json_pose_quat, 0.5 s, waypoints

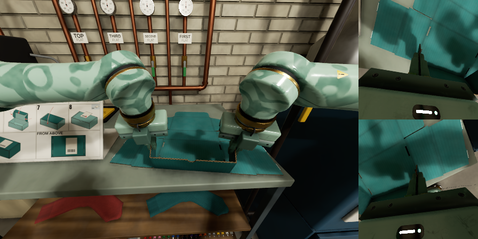R 552 -124 917, 31 0 -95, -18 -98 -5, 2. L 549 113 920, 33 0 -94, 15 -99 5, 2. Base. Head 5 28. Camera 279 8 1155, 88 8 -47, 9 -100 0
{"right": {"position": [0.552, -0.124, 0.917], "rotation": [0.012, -0.983, 0.092, -0.156], "gripper": 0.002}, "left": {"position": [0.549, 0.113, 0.920], "rotation": [0.014, 0.983, 0.077, 0.168], "gripper": 0.002}, "base": [0.000, 0.000, 0.000], "head": [0.086, 0.489]}

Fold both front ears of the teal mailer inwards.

{"right": {"rotation": [0.015, -0.984, 0.081, -0.160], "gripper": 0.000}, "left": {"position": [0.540, 0.081, 0.914], "rotation": [-0.047, 0.942, -0.297, 0.149], "gripper": 0.000}}
